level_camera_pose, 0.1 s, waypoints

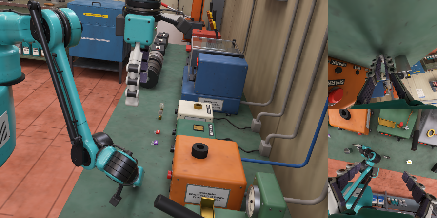R -30 256 605, 0 100 0, -8 0 -100, 116. L -29 663 830, 13 71 69, -98 0 19, 10. Camera 693, 4 43 90, 100 -10 0
R492564401500600500492500400116 L493666457513571569402500519010

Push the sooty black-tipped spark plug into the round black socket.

L493655457513571569402501518000
